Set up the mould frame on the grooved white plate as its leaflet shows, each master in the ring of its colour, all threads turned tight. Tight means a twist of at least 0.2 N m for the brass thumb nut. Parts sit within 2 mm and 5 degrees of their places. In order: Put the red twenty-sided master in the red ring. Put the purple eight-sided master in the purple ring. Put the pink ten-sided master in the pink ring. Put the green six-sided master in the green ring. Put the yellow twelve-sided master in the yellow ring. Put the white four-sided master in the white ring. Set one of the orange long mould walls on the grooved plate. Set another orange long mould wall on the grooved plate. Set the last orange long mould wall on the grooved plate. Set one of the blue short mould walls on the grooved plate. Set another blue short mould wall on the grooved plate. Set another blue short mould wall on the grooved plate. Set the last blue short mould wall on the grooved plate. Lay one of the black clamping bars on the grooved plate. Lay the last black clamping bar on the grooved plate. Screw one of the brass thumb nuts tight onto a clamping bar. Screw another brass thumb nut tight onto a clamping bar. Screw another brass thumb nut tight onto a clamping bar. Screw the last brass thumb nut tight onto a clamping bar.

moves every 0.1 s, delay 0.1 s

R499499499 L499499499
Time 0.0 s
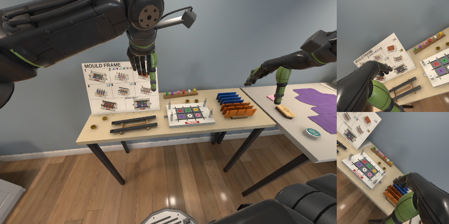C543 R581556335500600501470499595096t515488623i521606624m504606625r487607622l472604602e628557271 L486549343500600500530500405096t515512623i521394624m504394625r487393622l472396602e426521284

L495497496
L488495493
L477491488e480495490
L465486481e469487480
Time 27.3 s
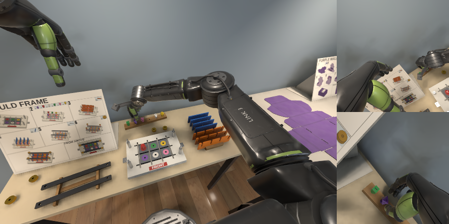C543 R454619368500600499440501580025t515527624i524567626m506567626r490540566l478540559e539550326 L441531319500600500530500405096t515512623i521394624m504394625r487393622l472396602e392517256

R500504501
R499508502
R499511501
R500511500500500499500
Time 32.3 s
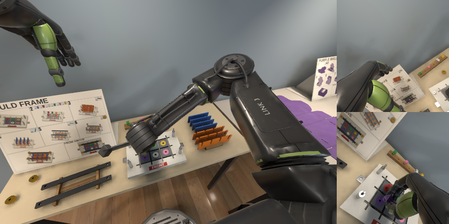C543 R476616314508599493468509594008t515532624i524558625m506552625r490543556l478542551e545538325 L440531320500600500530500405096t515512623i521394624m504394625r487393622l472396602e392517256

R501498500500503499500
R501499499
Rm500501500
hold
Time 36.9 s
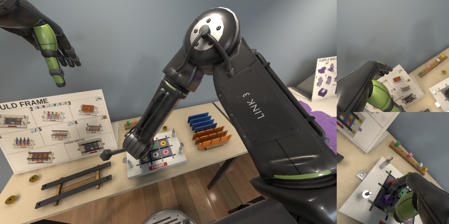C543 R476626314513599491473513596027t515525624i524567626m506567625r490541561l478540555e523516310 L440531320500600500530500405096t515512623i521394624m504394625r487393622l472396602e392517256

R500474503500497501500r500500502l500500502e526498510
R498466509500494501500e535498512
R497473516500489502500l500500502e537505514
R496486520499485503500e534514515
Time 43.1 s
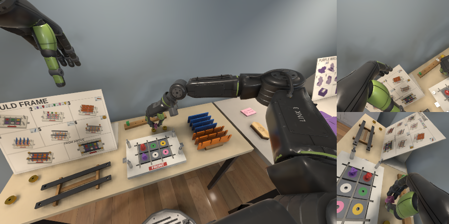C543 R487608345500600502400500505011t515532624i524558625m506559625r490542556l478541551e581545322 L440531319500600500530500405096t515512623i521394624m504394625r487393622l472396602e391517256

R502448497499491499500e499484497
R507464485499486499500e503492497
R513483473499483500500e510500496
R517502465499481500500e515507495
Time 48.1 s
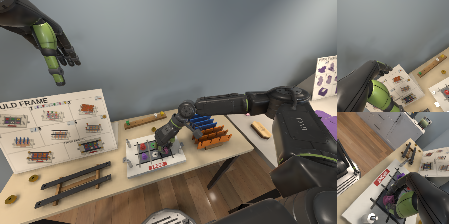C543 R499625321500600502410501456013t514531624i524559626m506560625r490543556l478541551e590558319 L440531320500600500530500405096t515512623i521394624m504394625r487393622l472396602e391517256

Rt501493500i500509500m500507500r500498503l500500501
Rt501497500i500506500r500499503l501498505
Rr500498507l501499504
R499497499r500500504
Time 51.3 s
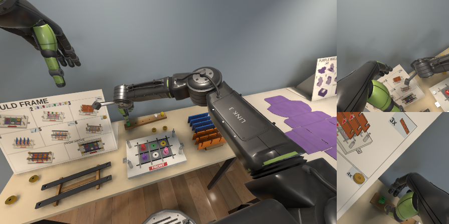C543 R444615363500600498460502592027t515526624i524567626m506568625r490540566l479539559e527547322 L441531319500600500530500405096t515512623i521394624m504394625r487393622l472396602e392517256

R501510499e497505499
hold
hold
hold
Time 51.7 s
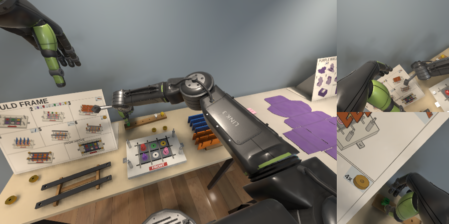C543 R443620364500600499463501593027t515526624i524567626m506568625r490540566l479539559e524549321 L441531319500600500530500405096t515512623i521394624m504394625r487393622l472396602e392517256

R501503500
R502509500e500511501
R502512500e502515501
R502512500e500515501
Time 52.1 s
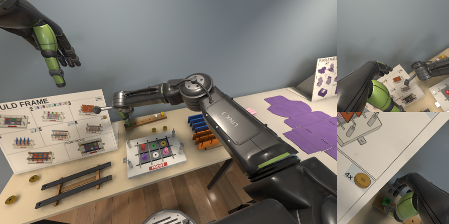C543 R443622364501600499462501593027t515526624i524567626m506568625r490540566l479539559e524550322 L441531319500600500530500405096t515512623i521394624m504394625r487393622l472396602e392517256

R501509499e500511500
R501506499
R501503499
hold
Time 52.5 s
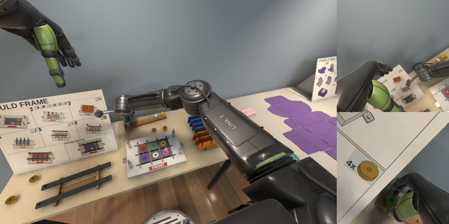C543 R443626364500600499462501593027t515526624i524567626m506568625r490540566l479539559e524555322 L441531319500600500530500405096t515512623i521394624m504394625r487393622l472396602e392517256

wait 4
R502499499
hold
hold
hold
Rt500505500i500494500m501495500
R501500500
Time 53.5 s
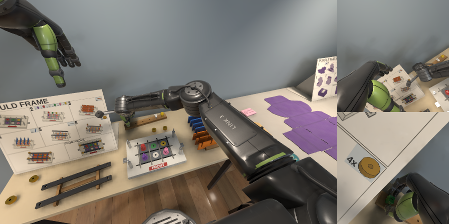C543 R443627364500600499462501593027t515526624i524567626m506568625r490540566l479539559e524555322 L441531319500600500530500405096t515512623i521394624m504394625r487393622l472396602e392517256

Rt500505500i500494500m500495500
Rt500504500i500494500m500495500
Rt500504500i500494500m500495500
Rt500499500i500497500m500495500
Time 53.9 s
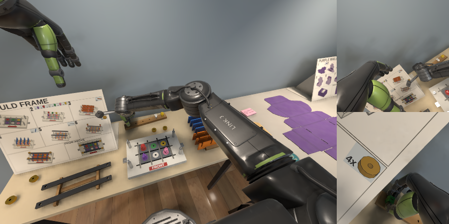C543 R443627364500600499462501593015t515531624i524560626m506562626r490540566l479539559e524556322 L441531319500600500530500405096t515512623i521394624m504394625r487393622l472396602e392517256

Rt500503499i499497499m500499499
Rt501508498i499495498m500498498r500500499l500500499
Rt501514496i499494498m499497498r500500497l501500497
Ri499494498m499495498
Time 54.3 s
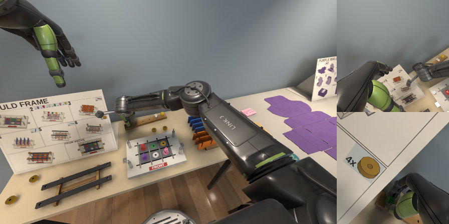C543 R443627364500600499462501593013t515531624i524558626m507560625r490540566l478539559e524556322 L441531319500600500530500405096t515512623i521394624m504394625r487393622l472396602e392517256

Rr500500497l501501497
R502498499t502512497i498493498m500494498r500500497l501501497
R502495499t502510497i499494498m500495498
R501490499t502508498m500496499r500500497l500500498
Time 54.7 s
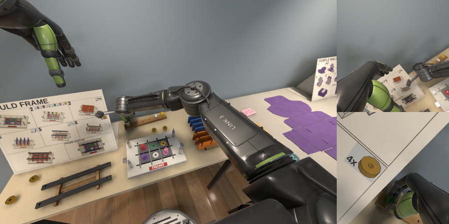C543 R443627364500600499462501593011t514533624i524558626m506560625r490540562l479540555e524556322 L441531319500600500530500405096t515512623i521394624m504394625r487393622l472396602e392517256

R502482498l500500498
R506476496499502500500i499495498r500501497
R517475486499507500500m500496498l500501498
R528479474500512500500e522474504
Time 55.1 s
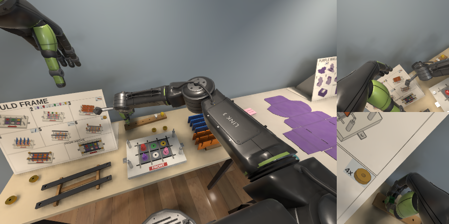C543 R445620363500600499464501593012t515532624i524558626m506560626r490540559l479540553e526552323 L441531319500600500530500405096t515512623i521394624m504394625r487393622l472396602e392517256

R536484469501516500500e523474503
R539489467500517500500t501511497i498494498r500501499l500501499e521480502
R539491466499517500500t501512497i498493498m500495498
R539491466499517500500r499501499
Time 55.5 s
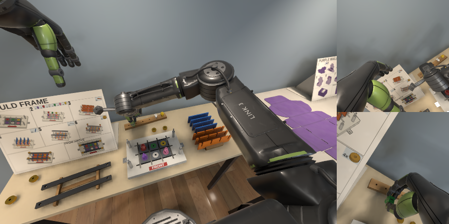C543 R458613351499600500485500599012t515532624i524558626m506560625r490541557l478541551e536541324 L441531319500600500530500405096t515512623i521394624m504394625r487393622l472396602e392517256

R539491466500517499500r499501499
R539493466500517499500e513489499
R536500469499516499500e510494500
R531508473499514499500e506501501
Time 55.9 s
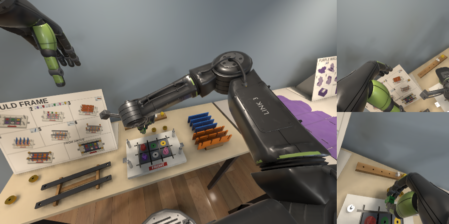C543 R475610336499600500510500600011t515532624i524558626m506560625r490542556l478542551e544536324 L440531319500600500530500405096t515512623i521394624m504394625r487393622l472396602e392517256

R518514484499508499500
R507516493499503499500
R501510498t502510497i499494498r500501500
Rt502509497i499495498m500496498
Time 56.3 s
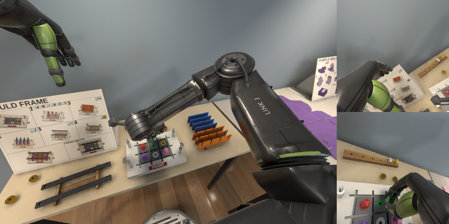C543 R483615329499600499523501597011t515532624i524558626m506560625r490542556l478542551e545538325 L440531320500600500530500405096t515512623i521394624m504394625r487393622l472396602e392517256

hold
hold
Rt501509498m499497499
hold
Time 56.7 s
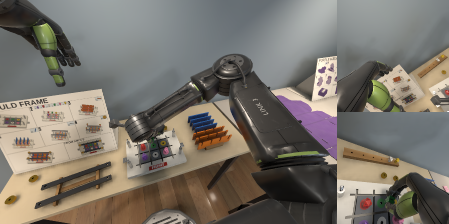C543 R483616329500600499523501597012t515532624i524558626m507560625r490543556l478542551e545538325 L441531319500600500530500405096t515512623i521394624m504394625r487393622l472396602e392517256

hold
hold
hold
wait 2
R501504500500505500500
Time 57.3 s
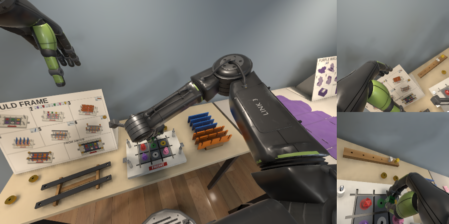C543 R483616329500600499523501597012t515532624i524558626m506560625r490543556l478542551e545538325 L440531319500600500530500405096t515512623i521394624m504394625r487393622l472396602e392517256

R502508500500509500500
R502511500501506500500
R501511499
R501509499
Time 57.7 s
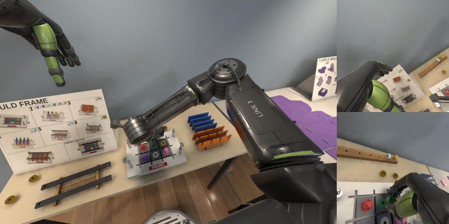C543 R484620329500600499531501595012t515532624i524558626m506560625r490543556l478542551e543541326 L440531319500600500530500405096t515512623i521394624m504394625r487393622l472396602e392517256

R501506499
R501504499
R500503500
R500502500
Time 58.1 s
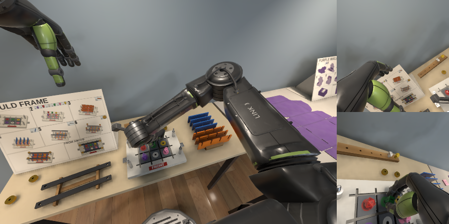C543 R483623329500600500531500595012t515532624i524558626m506560625r490543556l478542551e542543326 L440531319500600500530500405096t515512623i521394624m504394625r487393622l472396602e392517256

R501502499
hold
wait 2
R501500500
R501502500
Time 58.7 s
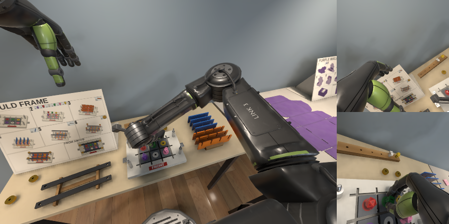C543 R483624329500600500531500595012t515532624i524558626m506560625r490543556l478542551e541544326 L440531319500600500530500405096t515512623i521394624m504394625r487393622l472396602e392517256

R501504499
R501504499
hold
hold
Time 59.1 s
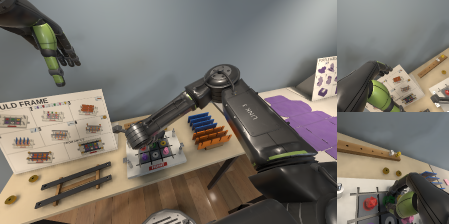C543 R483626329500600500531500595012t515532624i524558626m506560625r490543556l478542551e541545326 L440531319500600500530500405096t515512623i521394624m504394625r487393622l472396602e392517256

hold
Rt501504499i499497499m500498499
Rt499500500i500499500m500499500
Rt500498500i500502500m500502500
Rt500496500i500504500m500505500
Rt501491500i501512500m500510500r500499502l500499501
Rt501493500i500510500r500500504l501497503
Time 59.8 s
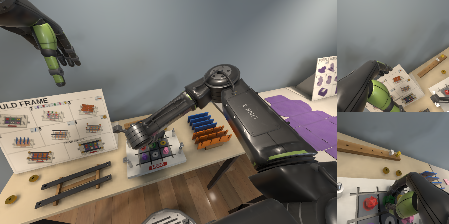C543 R483626329500600500531500595016t514530625i524560626m506562625r490543556l478542551e541545326 L440531319500600500530500405096t515512623i521394624m504394625r487393622l472396602e392517256

Rt500496500m500505500r500499504l500499504
Rr500497504l500499503
Rr500498504l500501504
Rt500501500r500499505l501499504
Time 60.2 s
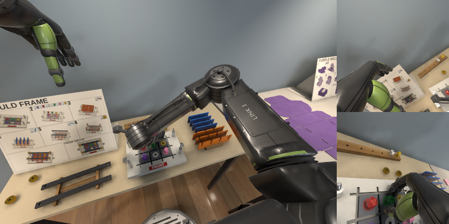C543 R483626329500600500531500595032t515523625i524570626m506570625r490541561l478540555e541545326 L440531319500600500530500405096t515512623i521394624m504394625r487393622l472396602e392517256

R500496500l501499504
R500489500e501491499
R502479503500501500500r500500501e504484498
R503470510499502500500i500499500
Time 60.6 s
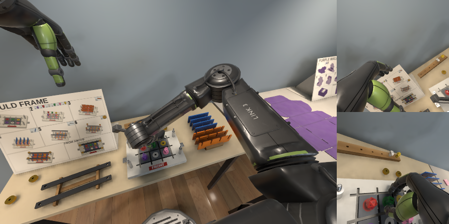C543 R483624329500600500531500595031t515524625i524570626m506570625r490540566l479539559e541544326 L441531319500600500530500405096t515512623i521394624m504394625r487393622l472396602e392517256

R505472522499503500500
R506484537500505500500
R508493546501506500500
R508497547500506500500e508502501
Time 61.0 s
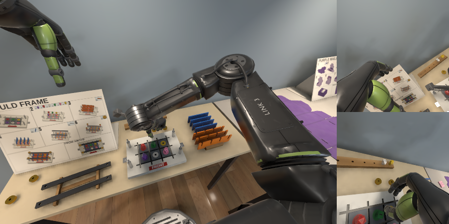C543 R485614339500600499536501593031t515524625i524569626m506570625r490540566l479539559e547538326 L440531319500600500530500405096t515512623i521394624m504394625r487393622l472396602e392517256

R508497547500506501500e505502501
R508496547501506501500e502504501
R509496547501506500500e498506501
R508496547501506500500e494508501
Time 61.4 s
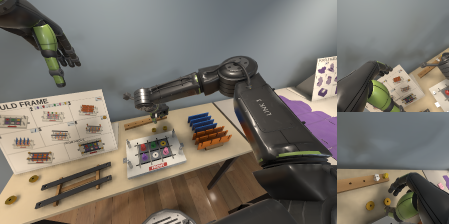C543 R488613360499600499544502590031t515524625i524569626m506570625r490540566l479539559e549540326 L441531319500600500530500405096t515512623i521394624m504394625r487393622l472396602e392517256

R507500544501506500500e490510501
R506508538501505500500
R504514527501503500500
R502516512
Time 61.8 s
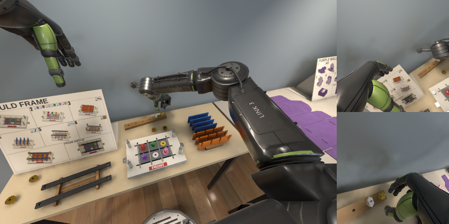C543 R491614380499600499552502585031t515524625i524569626m506570625r490540566l479539559e545544326 L441531319500600500530500405096t515512623i521394624m504394625r487393622l472396602e392517256

R501511501
R501504498
R501500498501501500500
hold
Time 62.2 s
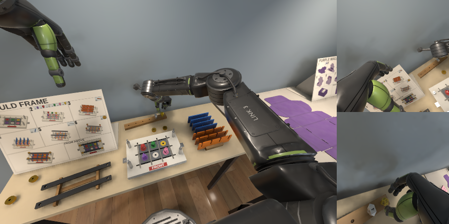C543 R492619383499600499553501585031t515524625i524569626m506570625r490540566l479539559e544548327 L441531319500600500530500405096t515512623i521394624m504394625r487393622l472396602e392517255

hold
hold
R500504500
R500509499499499500500
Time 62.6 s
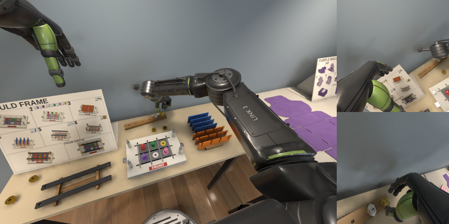C543 R492619383499600500553501585031t515524625i524569626m506570625r490540566l479539559e544548327 L441531319500600500530500405096t515512623i521394624m504394625r487393622l472396602e392517256

R501511499
R501511500
R500510499
R500507499
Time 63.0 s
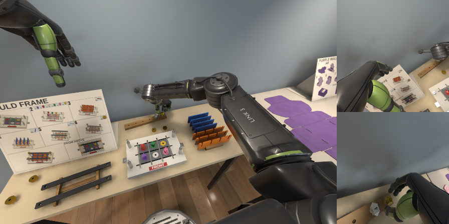C543 R492624383499600499553501585031t515524625i524569626m506570625r490540566l479539559e543551327 L441531319500600500530500405096t515512623i521394624m504394625r487393622l472396602e392517256

hold
R501500499
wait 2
R501500499t500506500i500493500m500495500
hold
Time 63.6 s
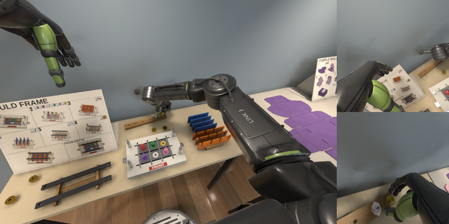C543 R491626383499600499553501585031t515524625i524569626m506570625r490540566l479539559e542553327 L441531319500600500530500405096t515512623i521394624m504394625r487393622l472396602e392517256

Rt500506500i500493500m500495500
Rt500505500i500493500m501495500
Rt500505500i500493500m501495500
Rt500502499i499497499m500499499
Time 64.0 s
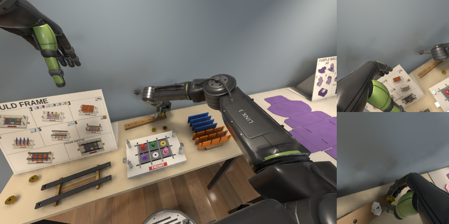C543 R491626383499600499553501585018t515530625i524561626m506565626r490540566l479539559e543553327 L441531319500600500530500405096t515512623i521394624m504394625r487393622l472396602e392517256

Rt501507497i499498498m499498498r500500499l500500499
Rt501512496i499497498m499496498r500500497l501500497
hold
Ri499496499m500495498r500500497l501501497
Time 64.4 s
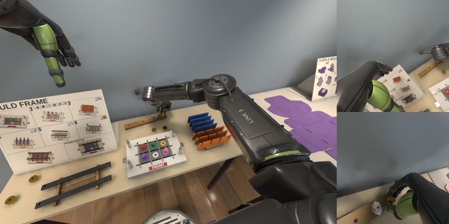C543 R491626383499600499553501585014t515532624i524559625m506564625r490540565l479539558e543553327 L441531319500600500530500405096t515512623i521394624m504394625r487393622l472396602e392517256

Rm500494498r500500497l501500497
Rl500500498
R501495499r500500497l500500498
R501490499t500510498l500500498
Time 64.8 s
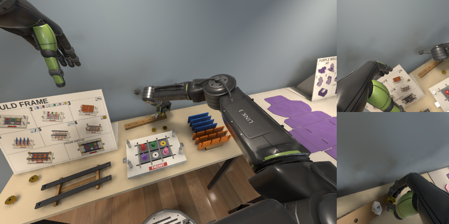C543 R491626383499600499553501585013t516533624i523558625m506563625r490540561l479539555e543553327 L441531319500600500530500405096t515512623i521394624m504394625r487393622l472396602e392517256

R501483498i500496499m500494498r500501497l500501498e502489499
R501477495t500510497e503484499
R502476480500501500500m500493498r500501498l500501499e509481499
R503478464500502500500
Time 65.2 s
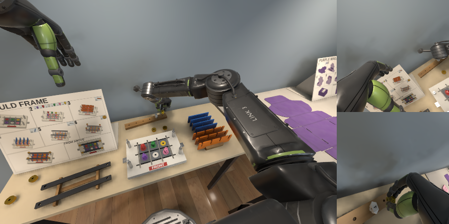C543 R492619382499600499553501585010t516534624i524557625m506563625r490541558l479540552e544548327 L441531319500600500530500405096t515512623i521394624m504394625r487393622l472396602e392517255

R504484454500503500500
R504488451500503500500m500493497r500501499l500501499
R503491450500503500500e508488498
R503491450500503500500e504489498
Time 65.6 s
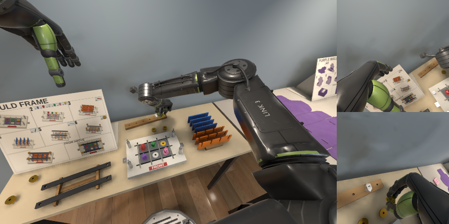C543 R493612364499600500556501583010t516534624i524556625m506563625r490541557l478541552e550541326 L441531319500600500530500405096t515512623i521394624m504394625r487393622l472396602e391517256

R504491449499503500500t499510497r499501499l500501500e503491498
R504492450499503500500e499492498
R503500454e495497499
R502508461499502500500e491502500
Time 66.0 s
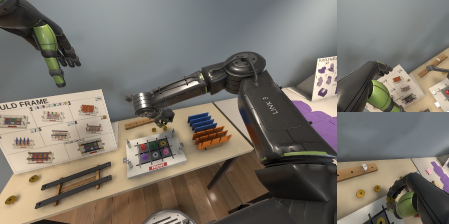C543 R494610345499600500559501581010t516534624i524556625m506563625r490542556l478542551e552536325 L440531319500600500530500405096t515512623i521394624m504394625r487393622l472396602e392517256

R502514477e494509502
R501515492t499508498i499499500r500501500e495510502
R501509498t499507498m500494498
R501502499t499506498m500495498
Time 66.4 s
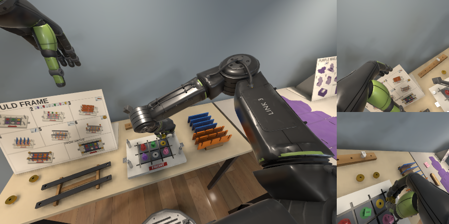C543 R495614332499600500561501580011t515534624i524556625m506563625r490543556l478542551e549539326 L440531320500600500530500405096t515512623i521394624m504394625r487393622l472396602e392517256

hold
Ri500499500
hold
hold
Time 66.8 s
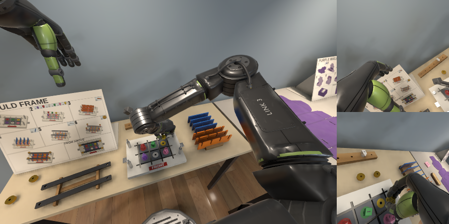C543 R495615332499600499561501580011t515533624i523556625m506563625r490543556l478542551e549539326 L441531319500600500530500405096t515512623i521394624m504394625r487393622l472396602e392517256

R500499500499502501500
R501499501497503502500
R501499501494506504500
R501499502492508505500
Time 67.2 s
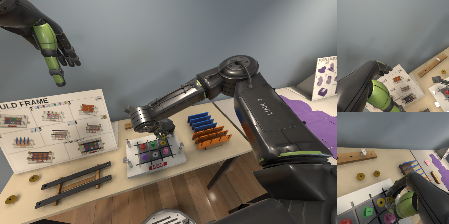C543 R495615332498600497562504578011t515533624i523556626m506563625r490543556l478542551e550539326 L440531319500600500530500405096t515512623i521394624m504394625r487393622l472396602e392517256

R501500503490509505500
R501500503489510505500
R502500502489510504500
R502499502490508504500
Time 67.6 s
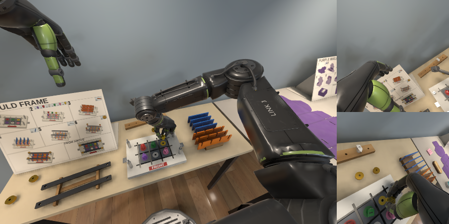C543 R495615333489598483572519567011t515533624i523556626m506563625r490543556l478542551e554542326 L440531319500600500530500405096t515512623i521394624m504394625r487393622l472396602e392517256

R501499501493506503500
R500499500495504502500
hold
hold
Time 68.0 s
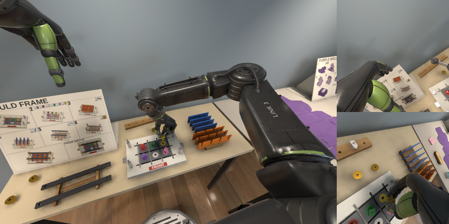C543 R494615334482595473577530557011t515533624i523556626m506563625r490543556l478542551e557544327 L440531319500600500530500405096t515512623i521394624m504394625r487393622l472396602e391517256

R501499500
hold
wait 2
R500503499
R500507498
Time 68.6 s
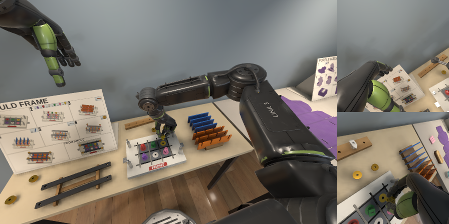C543 R495615334482595473577531556011t515533624i523556626m506563625r490543556l478542551e557544327 L440531319500600500530500405096t515512623i521394624m504394625r487393622l472396602e392517256

R501511498499500500500
R501512499
R501509500
R501505500
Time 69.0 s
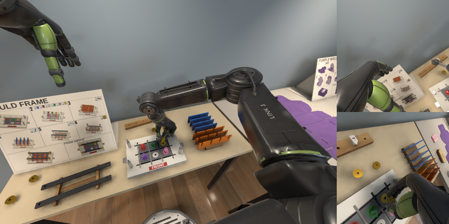C543 R495620333482594472577531556011t515533624i523556626m506563625r490543556l478542551e557547327 L440531319500600500530500405096t515512623i521394624m504394625r487393622l472396602e392517256

R500504499
R500503499
R501502499t498506499m500494498
R501502499
